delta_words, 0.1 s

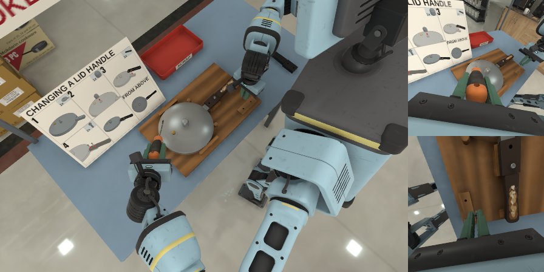R 157 887 506, 0 100 0, -74 0 68, 8. L -150 744 240, 1 53 85, 100 -1 0, 33. Base. Camera 952, 0 94 35, 100 0 0

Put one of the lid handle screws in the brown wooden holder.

R right 29 down 8 away 5 tipaway 0 close 8 L right 0 close 32 B500500500
